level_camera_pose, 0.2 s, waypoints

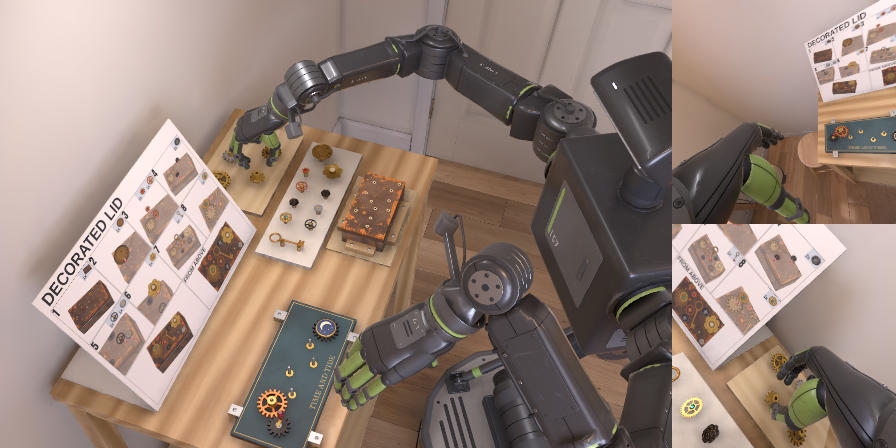R -153 1051 1010, 1 100 0, -100 1 1, 32, tips 15 24 124, 24 70 125, 7 70 126, -10 40 66, -21 39 59. L 71 822 422, 0 100 0, 97 0 23, 96, tips 15 12 123, 21 -106 124, 4 -106 125, -13 -107 122, -28 -104 102. Base. Camera 1148, 0 78 63, 100 -1 0
R462763503501600500400501501032t500500500i500500500m500500500r500500500l500500500 L518705355500600500597500523096t500500500i500500500m500500500r500500500l500500500 B500500500

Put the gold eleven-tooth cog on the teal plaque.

R459768508501600500400501502032l500500499
